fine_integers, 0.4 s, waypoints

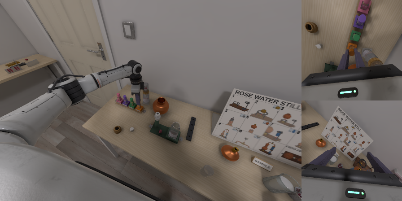R 336 -514 1056, 83 1 -55, 28 -87 41, 128. L 578 271 830, 0 0 -100, 95 31 0, 21. Base. Head 20 46. Camera 146 27 1341, 66 23 -72, 33 -94 0
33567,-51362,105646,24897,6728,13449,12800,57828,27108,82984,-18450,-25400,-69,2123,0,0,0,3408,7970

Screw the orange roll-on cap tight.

33569,-51370,105643,24899,6727,13450,12800,57800,26946,82869,-27662,-14844,-19,1340,2,-5,-4,3403,7970
